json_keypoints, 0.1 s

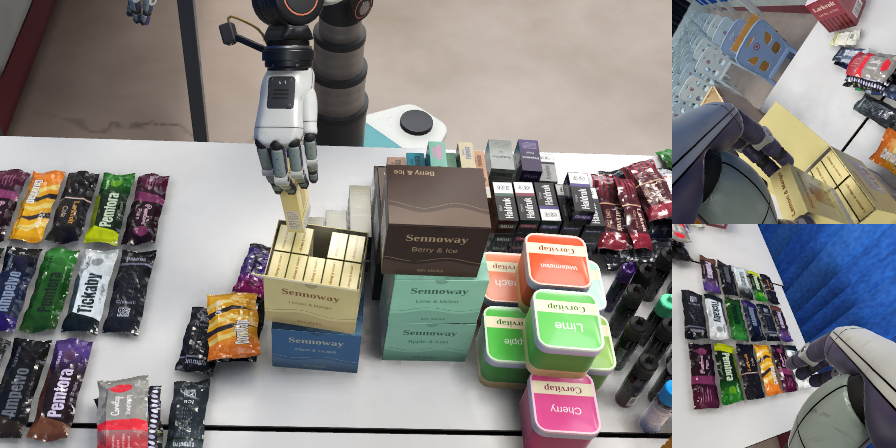R 506 90 325, 0 0 -100, 100 0 0, 93, tips 15 -10 122, 21 103 119, 4 105 123, -13 105 119, -28 101 98. L 628 498 335, -11 16 -98, -83 -56 0, 43, tips 15 -17 122, 21 -75 123, 4 -76 123, -12 -68 120, -27 -70 107. Camera 1137 1046 1103, -48 -43 -76, -70 71 4
{"right": {"points": [505.7, 90.5, 444.6, 449.0, 90.5, 324.7, 562.1, 90.5, 324.6], "thumb": [14.8, -9.7, 122.0], "index": [21.3, 103.4, 119.1], "middle": [3.9, 105.1, 122.9], "ring": [-12.6, 105.4, 119.5], "little": [-28.4, 101.5, 98.4]}, "left": {"points": [641.6, 478.9, 452.6, 602.4, 480.2, 334.9, 654.5, 515.8, 334.9], "thumb": [15.0, -17.2, 122.0], "index": [21.2, -75.1, 123.0], "middle": [3.8, -75.6, 123.5], "ring": [-12.2, -68.2, 119.6], "little": [-27.4, -69.5, 107.5]}}

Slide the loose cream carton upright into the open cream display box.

{"right": {"points": [505.8, 90.2, 444.7, 449.1, 90.2, 324.7, 562.2, 90.3, 324.6]}, "left": {"points": [638.6, 502.1, 447.6, 605.1, 508.6, 330.1, 644.3, 537.0, 330.4], "thumb": [16.0, -32.0, 119.1], "index": [21.0, -66.2, 122.0], "middle": [3.9, -70.4, 122.4], "little": [-27.4, -69.4, 107.5]}}
